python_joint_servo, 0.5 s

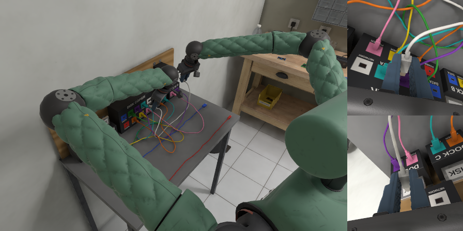R joints 112 38 -114 94 -90 65 -129, 911 -182 178, 34 3 -94, -9 100 0, 14. L joints 107 25 -110 99 -96 82 -69, 826 37 132, 27 21 -94, -60 80 1, 14. Torso joints 589. Camera -11 442 875, 64 -40 -65, -50 -86 3
right.servo_j([1.953, 0.659, -1.996, 1.646, -1.568, 1.138, -2.248])
right.gripper.move(0.014)
left.servo_j([1.867, 0.435, -1.920, 1.735, -1.680, 1.432, -1.207])
left.gripper.move(0.014)
torso.move(0.589)

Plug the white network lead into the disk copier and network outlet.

right.servo_j([1.920, 0.634, -1.947, 1.595, -1.498, 1.104, -2.547])
right.gripper.move(0.000)
left.servo_j([1.814, 0.380, -1.911, 1.636, -1.726, 1.319, -1.485])
left.gripper.move(0.000)
